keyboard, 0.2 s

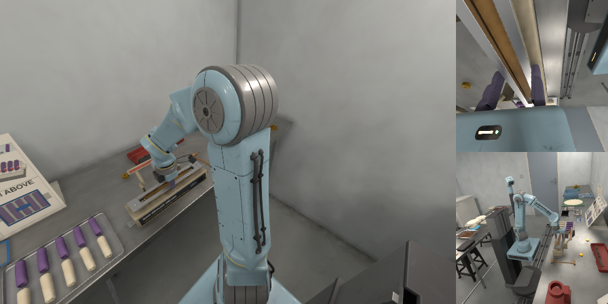R -206 471 400, -3 100 4, 74 5 -67, 47. Base. Camera 551, 0 62 78, 100 0 0

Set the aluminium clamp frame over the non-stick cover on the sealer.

> d1 f3 x9
